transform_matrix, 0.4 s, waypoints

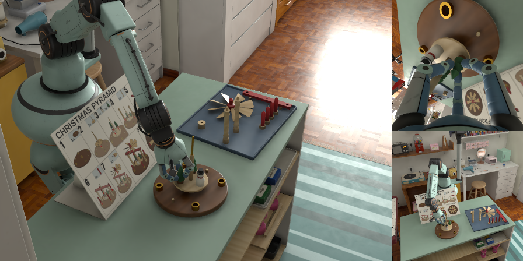R 514 -179 90, 13 29 -95, -99 -4 -15, 18, tips 0 -16 146, 16 8 147, -15 9 146. Base. Camera 1080 -1228 1114, -36 73 -59, 90 44 0
matrix: 0.083 -0.988 0.133 0.514 -0.957 -0.042 0.287 -0.179 -0.278 -0.151 -0.949 0.090; gripper: 0.018; thumb: 0.000 -0.016 0.146; index: 0.016 0.008 0.147; middle: -0.015 0.009 0.146
base: 0.000 0.000 0.000

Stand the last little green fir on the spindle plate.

matrix: 0.083 -0.988 0.133 0.514 -0.957 -0.042 0.287 -0.179 -0.278 -0.151 -0.949 0.101; gripper: 0.039; thumb: 0.000 -0.028 0.146; index: 0.024 0.014 0.147; middle: -0.024 0.014 0.146
